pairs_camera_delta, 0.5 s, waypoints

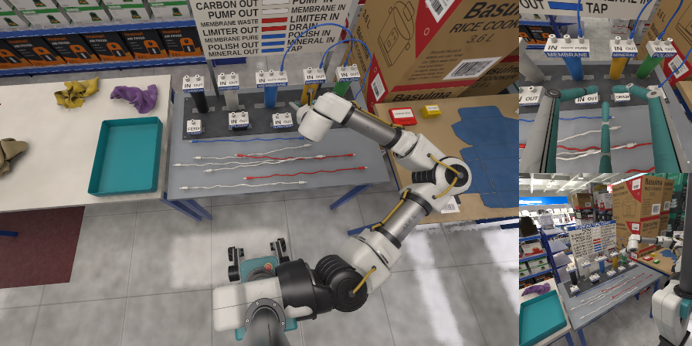R 180 -265 879, 7 -45 89, 89 43 15, 32, tips 0 -23 199, 19 11 199, -19 11 199. Base. Camera 1736, 0 -36 -93

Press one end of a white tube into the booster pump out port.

position x=-191 y=+94 z=+19 rotation rx=-17.2 ry=-8.1 rz=+21.2 grip=+1 thumb thumb_x=+0 thumb_y=+0 thumb_z=+0 index index_x=+0 index_y=+0 index_z=+0 middle middle_x=+0 middle_y=+0 middle_z=+0 | base forward=+0 left=+0 turn_left=+0.0
